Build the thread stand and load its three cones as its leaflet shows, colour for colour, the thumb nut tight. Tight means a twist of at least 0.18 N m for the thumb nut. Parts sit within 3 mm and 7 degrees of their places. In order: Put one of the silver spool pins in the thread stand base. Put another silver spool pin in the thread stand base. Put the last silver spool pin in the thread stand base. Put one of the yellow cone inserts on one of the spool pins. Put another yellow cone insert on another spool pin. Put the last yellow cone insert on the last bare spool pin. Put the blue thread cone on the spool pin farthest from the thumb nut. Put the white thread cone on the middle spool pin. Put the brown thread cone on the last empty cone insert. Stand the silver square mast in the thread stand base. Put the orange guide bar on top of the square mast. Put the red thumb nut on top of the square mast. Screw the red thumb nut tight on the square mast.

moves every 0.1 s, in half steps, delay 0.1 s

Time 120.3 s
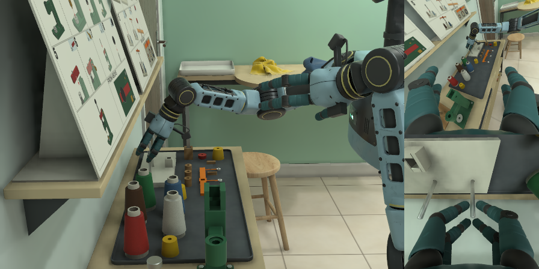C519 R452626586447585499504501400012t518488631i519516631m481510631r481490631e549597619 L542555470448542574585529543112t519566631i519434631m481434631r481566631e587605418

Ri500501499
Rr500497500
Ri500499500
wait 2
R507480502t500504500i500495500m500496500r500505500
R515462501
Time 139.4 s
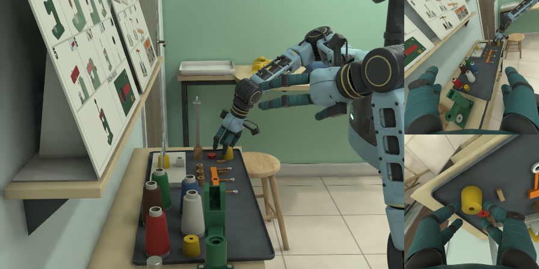C519 R512640638464591519454500411031t518477632i519524632m481522631r481477631e594557657 L542555470448543574585529543112t519566631i519434631m481434631r481566631e587605418

Rt500508497i500487496m500491497r500509497
Ri500487496m500490497r500510497
Rt500509498i500486496m500492498r500508498
Rt500509498
hold
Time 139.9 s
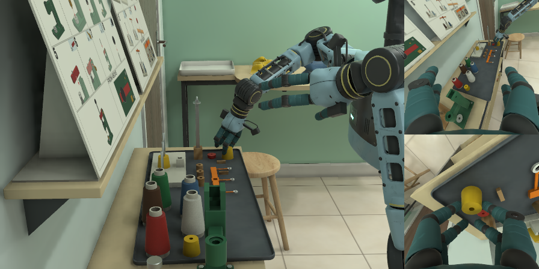C519 R512640638464591519454500411029t518478631i519523631m481512628r481487628e594557657 L542555470448543574585529543112t519566631i519434631m481434631r481566631e587605418

hold
R498476494
R488456485498498501500
R466444459500496500500
R442444436500494500500e470648498
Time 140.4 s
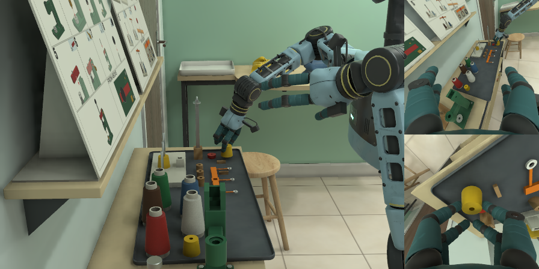C519 R511636636464591519454500411029t518478631i519523631m481509627r481489627e595556656 L542555470448543574585529543112t519566631i519434631m481434631r481566631e587605418

R424448421500492500500e443708478
R412452415498492501500e414704451
R403450421498490501500
R395446430501488502500
R393442452503488501500
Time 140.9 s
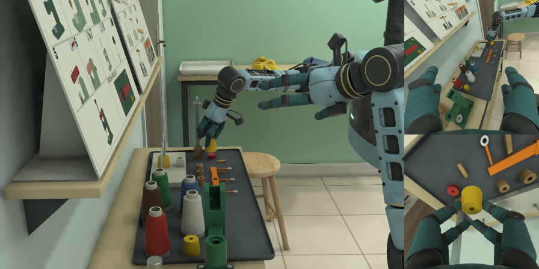C519 R495627623463592515459499409029t518478631i519523631m481509627r481489627e584586652 L542555470448543574585529543112t519566631i519434631m481434631r481566631e587605418

R392440478503488501500
R390442508501490502500
R389444530501490502500
R394450543501492502500
R400458547501492504500
